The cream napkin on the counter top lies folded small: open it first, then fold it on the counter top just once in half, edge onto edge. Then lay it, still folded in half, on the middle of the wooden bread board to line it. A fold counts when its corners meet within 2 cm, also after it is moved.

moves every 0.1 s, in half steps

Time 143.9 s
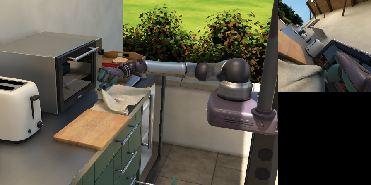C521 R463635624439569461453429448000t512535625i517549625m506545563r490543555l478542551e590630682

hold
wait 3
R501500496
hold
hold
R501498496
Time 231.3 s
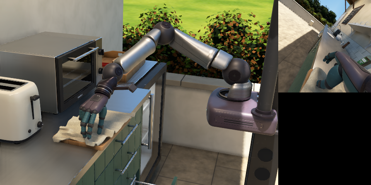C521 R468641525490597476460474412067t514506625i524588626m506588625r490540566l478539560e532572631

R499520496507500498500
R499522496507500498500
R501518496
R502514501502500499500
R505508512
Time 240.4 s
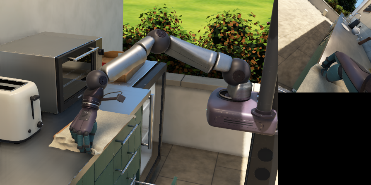C521 R464651515501600503468503405000t516542622i523555625m506553624r490543556l478542551e525576606

hold
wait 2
R502498499
R501498496t500501499i500500499m500502500r500500501l501499501
R500496494t500490501i500509500m501511501r500499504l501498505
R498498491t499480502i500515500m501518501r500498508
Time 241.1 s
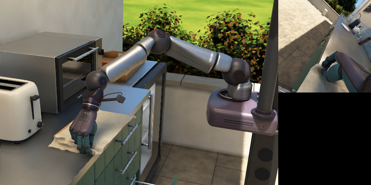C521 R464651514501600503468503405000t516541622i523556624m506556624r490542557l479541552e524576605

R498496491t499480502i500517501m501517501r500498505l501498507
R500498492r500500502l500499504
R500496492t500494500r500500502l500499503
R500498492
R498498491
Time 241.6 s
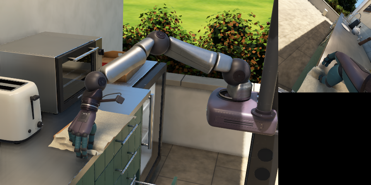C521 R463651512501600503468503405037t515521624i523573625m507573625r490541564l479539559e524577603

R498498491r500500502
R498496491
R500496492e496512493
Rr500499501
hold
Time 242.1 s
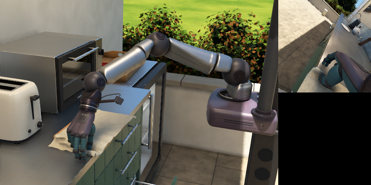C521 R463651510501600503468503405037t515521624i523573625m507573625r490541566l479539559e524578602

hold
hold
R501478498
R497458495500502500500
R492446500499512504500
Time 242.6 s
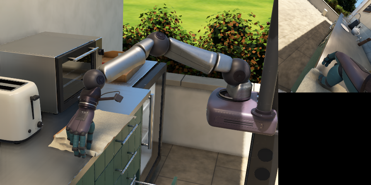C521 R462648510501600503467503406037t515521624i523573625m507573625r490540566l479539559e524577601

R486448511498522508500
R479458523497534512500
R474464530496540513500
R472472531495544515500
R472476531495546515500
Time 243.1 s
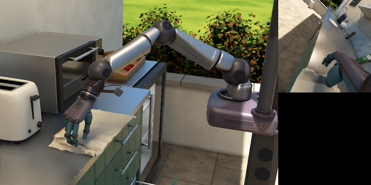C521 R457640514494600501445497416037t515521624i523573625m507573625r490540566l479539559e528566602

R474482530499546518500
R475486528501546517500
R476492524505546518500
R475494522505546518500
R475496522507546519500e548460401
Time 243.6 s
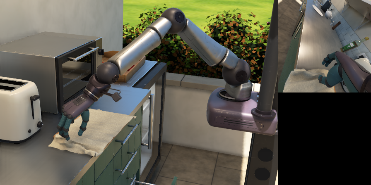C521 R451639519484599506424491436037t515521624i523573625m507573625r490540566l479539559e537552591

R475494522507546519500e546472401
R475496522507546519500
R473496521507546519500
R473496521507546519500
R473496521507546519500
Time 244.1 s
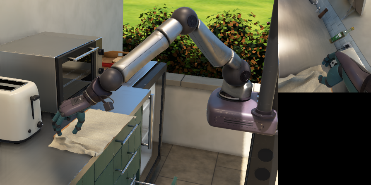C521 R445638524475595518408483465037t515521624i523573625m507573625r490540566l479539559e545549572

R473496519506546521500
R473498519506546521500
R473498519507546519500
R473498519507546519500
R473498519507546519500
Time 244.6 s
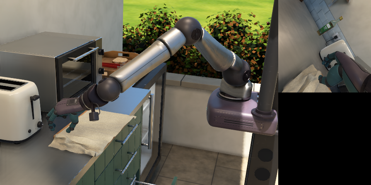C521 R438638528471590531404471494037t515521624i523573625m507573625r490540566l479539559e547555559

R476500518505544518500
R483500514504532514500
hold
hold
hold
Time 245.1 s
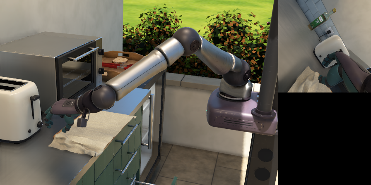C521 R435638531471588538407465510037t515521624i523573625m507573625r490540566l479539559e546563553

hold
R518496509492502493500t500493500i500506500m500506500
R535492516483504487500t500482500i500518500m500518500
R550490523476506483500t500476500i500524500m500525500
R555488525474506482500t500481500
R555490525475506480500
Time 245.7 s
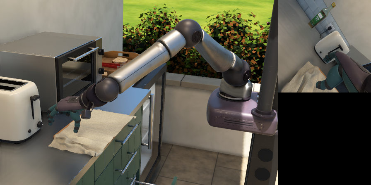C521 R442638533479593530405473516082t515499624i523596626m507596625r490540566l479539559e548556558

R554490522473504479500
R551492523475504480500
R547496524474504482500
R541504525477506485500
R533512524481506488500
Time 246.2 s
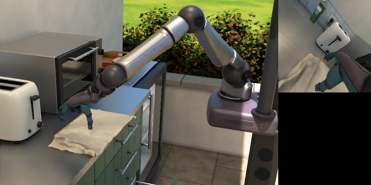C521 R452637537492599513403489522088t515495624i523598625m507599625r490540566l479539559e550546568

R526518524484506491500
R522522525486506492500
R520522525487506494500
R518522524487504494500e492494527
R514514517491502495500
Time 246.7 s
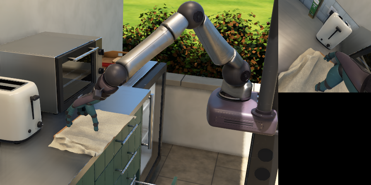C521 R456642541497600503404497527088t515495624i523598625m507599625r490540566l479539559e551543572

R507508510
hold
hold
hold
hold
R502512501
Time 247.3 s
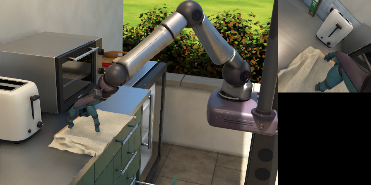C521 R457643542499600500404499527088t515495624i523598625m507599625r490540566l479539559e550543574

R500522500
R501526498
R501520502
R505510510
R510504524
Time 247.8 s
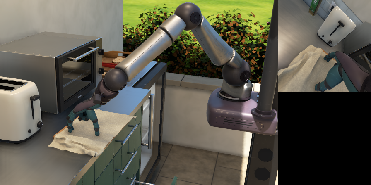C521 R457647542499600500404499527088t515495624i523598625m507599625r490540566l479539559e549545573

R512500531
R510498536
R510498536m499499500
R510498536
R513500535
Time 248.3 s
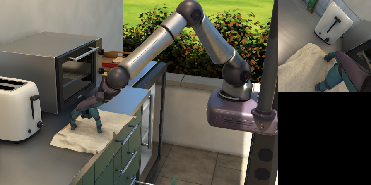C521 R458647548499600500404499527088t515495624i523598625m506598625r490540566l479539559e550542576

R511498533
R509500526
hold
hold
hold
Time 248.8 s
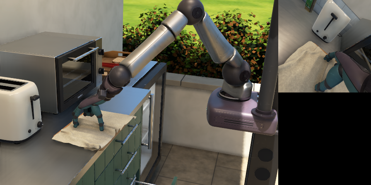C521 R460647553499600500404499527088t515495624i523598625m506598625r490540566l479539559e551541577

Rt500499500m500501500
hold
R505498506m501501501
R505498512
R507498519
R507500525t499501500
R509500526
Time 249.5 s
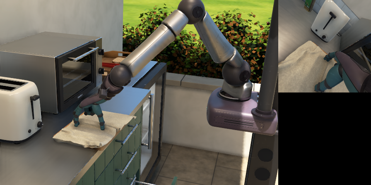C521 R460647555499600501404499527089t515494624i523598625m507599626r490540566l479539559e552540578

R509500526m499499500
R508500521
hold
Rm499499500
Rt500500501
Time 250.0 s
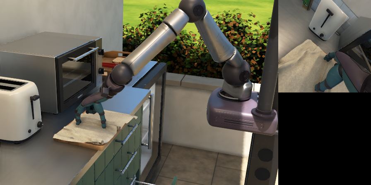C521 R461647559499600501404499527088t515495624i523598625m507599625r490540566l479539559e553539579

hold
hold
hold
R502480499t500504501i500497501m500497500r500501499
R501462496t500514502i500493501m500493500r500500497l500501498
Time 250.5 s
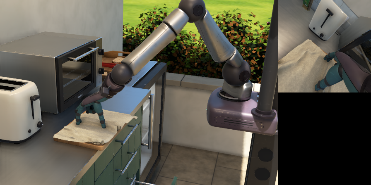C521 R461647559499600500404499527087t515496625i523597626m506598625r490540566l479539559e553539580

R497450491500494500500t501525502i500487502m500487500l501500497
R494452486503486497500t501530500i499485501m500486499r500500497l501501497
R487468480506474495500t501524497i499487500m500488499r500500497l501501498
R483480474507464492500t499481497i501506498m500497500r500500503l500500503
R480492469507456492500t499485498i501500498m500489500
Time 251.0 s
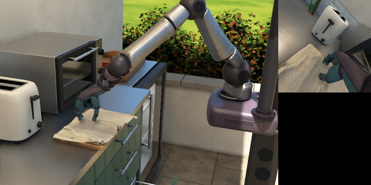C521 R459639555501600503401501516041t516525626i523581627m506581625r490540562l479540556e553537584

R478494469507454490500t499497499i501494499m500489501
R478496469509452490500t500504498i500491499m500488500
R478494469509452490500t500511499i500488500m500495500
R480496469509452492500t500507499i500496500m500496499
R480494469507454492500t501519497i499492499m500492497r500500497l500500498
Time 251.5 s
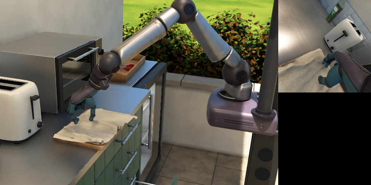C521 R455639550506599510401508487038t515519624i524574625m506569625r490540566l479539560e545543591

R480494467507454492500t500503500i500496500m501500500r499500500l500499500
R480494467507452490500i500498500m500500501l500500501
R483496472507458492500t500506499i500494499m500498500r500501499l500500499
R489498482506472495500t500498501i500499500m500502501r500500501l500500501
R496498493502486499500
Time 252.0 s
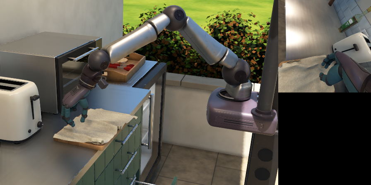C521 R451638543509598518412516456020t515530623i523566625m506565624r490540565l478539559e538551596

hold
hold
Ri500501500
R501498498500496500500
R495498490503484497500
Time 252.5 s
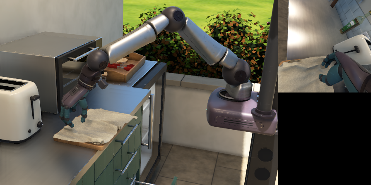C521 R450638543508598518413516454029t515525624i523569625m506569626r490540566l478539560e537551596

R489498480506470493500
R483500474509460492500
R481500472510456493500
R482500470511454491500
R482500470511454491500
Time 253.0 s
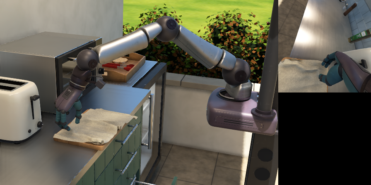C521 R446638537507596527431524432029t515525624i523569625m506569626r490540566l478539560e531561594

R482502470509454490500
R483504472509456492500
R486512477509460492500
R489520482508466494500
R491532487507472496500
